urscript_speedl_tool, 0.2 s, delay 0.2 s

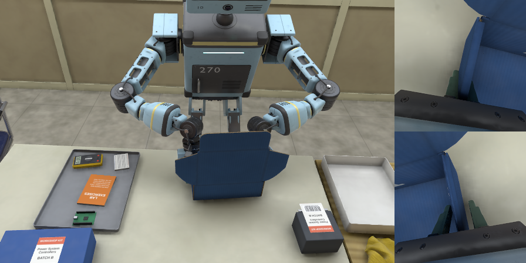R -3 902 847, 4 94 -34, -100 1 -9, 37. L 243 912 869, 2 95 -32, -100 -1 -9, 9. Base. Camera 934, 1 62 79, 100 -1 0

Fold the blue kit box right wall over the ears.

speedl(in_tool([0.000, 0.000, 0.000, 0.00, 0.00, 0.00]), a=5) # right
rq_move(255) # right
speedl(in_tool([0.000, 0.000, 0.000, 0.00, 0.00, 0.00]), a=5) # left
rq_move(254) # left
set_base([0.000, 0.000, 0.00])
